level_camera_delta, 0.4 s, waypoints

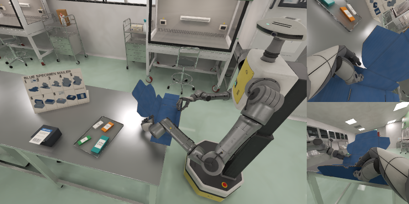R 240 840 862, -45 56 -70, -88 -42 22, 0, tips 17 44 133, 25 58 135, 6 57 135, -12 57 129. L -9 843 753, 24 34 91, 85 -52 -3, 30, tips 15 -28 134, 25 -73 135, 6 -74 135, -11 -74 132. Base. Camera 894, 2 66 75, 100 -3 0

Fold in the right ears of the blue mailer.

R500501500500500500500t492523489i497488494m500493496r500497499 L473491423499502502501t500501500i500499500m500500500r500500500 B500500500
